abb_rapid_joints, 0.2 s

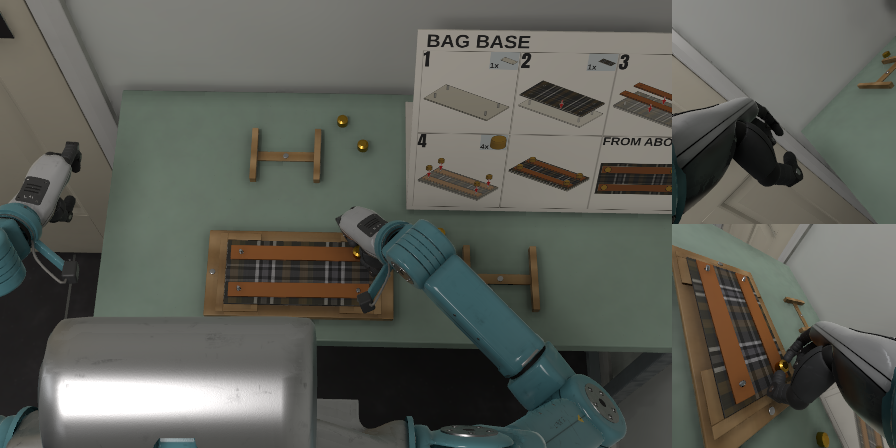R joints 27 36 -40 115 34 -67 13, 446 -139 22, -1 0 -100, 81 58 0, 8, tips 19 30 106, 18 63 108, 6 44 70. L joints 38 70 -56 125 4 -44 72, 504 274 119, 41 -7 -91, -89 16 -42, 19, tips 17 -23 106, 17 -70 108, 6 -43 74. Torso joints 308. Base. Camera -52 -124 1310, 39 2 -92, 3 -100 -1
T_ROB_R: MoveAbsJ [26.6,36.1,-39.9,114.9,33.7,-67.1,12.6], vmax, fine, tool0;
T_ROB_R: g_MoveTo 8.3;
T_ROB_R: Set_thumb [18.8,30.2,106.0];
T_ROB_R: Set_index [17.6,63.3,108.4];
T_ROB_R: Set_middle [6.4,43.7,69.6];
T_ROB_L: MoveAbsJ [37.9,70.2,-56.4,125.2,4.2,-43.9,71.6], vmax, fine, tool0;
T_ROB_L: g_MoveTo 18.7;
T_ROB_L: Set_thumb [17.2,-23.1,106.4];
T_ROB_L: Set_index [17.0,-70.3,107.8];
T_ROB_L: Set_middle [6.4,-43.3,74.2];
Set_torso [307.8];
Set_base [0.0,0.0,0.0];

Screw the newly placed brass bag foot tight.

T_ROB_R: MoveAbsJ [26.7,36.1,-39.9,115.0,33.6,-67.2,12.7], vmax, fine, tool0;
T_ROB_R: g_MoveTo 7.3;
T_ROB_R: Set_thumb [9.6,31.2,106.6];
T_ROB_R: Set_index [26.8,61.7,108.5];
T_ROB_R: Set_middle [6.4,43.7,68.9];
T_ROB_L: g_MoveTo 18.8;
T_ROB_L: Set_thumb [16.8,-23.0,106.8];
T_ROB_L: Set_index [16.8,-70.2,107.1];
T_ROB_L: Set_middle [6.4,-43.4,74.2];
Set_base [-0.1,-0.2,0.0];
